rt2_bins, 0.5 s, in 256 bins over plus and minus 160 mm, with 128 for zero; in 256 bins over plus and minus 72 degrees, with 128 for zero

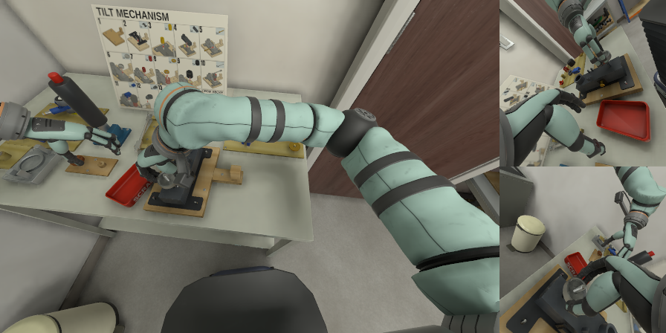R 413 154 100, -1 2 -100, 20 98 1, 38, tips 13 13 104, 20 63 106, 5 63 106. L 481 317 110, 0 0 -100, -39 92 0, 65, tips 13 -1 105, 20 -78 106, 5 -78 105. Base. Head -6 42. Camera 216 -7 441, 53 -8 -85, -10 -99 3

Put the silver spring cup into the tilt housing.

0 128 128 104 128 128 128 182 129 130 128 128 127 127 128 128 128 128 128 128 128 128 128 49 128 128 128 128 128 128 128 128 128 128 128 128 128 128
